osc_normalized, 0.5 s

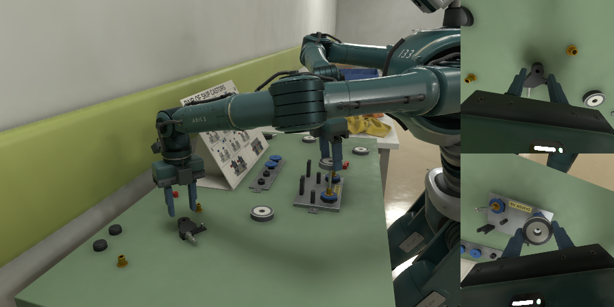R 266 106 972, -12 -7 -99, -51 86 0, 56. L 585 320 903, 0 0 -100, -66 -75 0, 43. Base. Camera 213 946 1290, 34 -88 -34, -94 -35 -4

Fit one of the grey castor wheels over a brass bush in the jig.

[0.001, 0.000, -0.302, 0.000, 0.000, 0.000, 0.15, 0.000, 0.000, 0.000, 0.000, 0.000, 0.000, 0.22, 0.000, 0.000, 0.000]
